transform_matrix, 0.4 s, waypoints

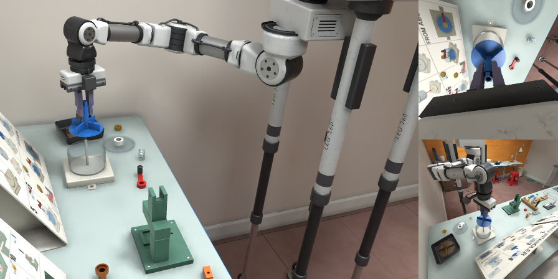R 763 -130 213, 1 0 -100, -94 -34 -1, 17. Base. Camera 870 985 743, -36 -80 -48, -93 36 8
matrix: 0.340 -0.940 0.008 0.763 -0.940 -0.340 0.005 -0.130 -0.002 -0.009 -1.000 0.213; gripper: 0.017
base: 0.000 0.000 0.000

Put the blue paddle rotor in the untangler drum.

matrix: 0.344 -0.939 0.012 0.764 -0.939 -0.344 -0.002 -0.134 0.006 -0.011 -1.000 0.200; gripper: 0.000
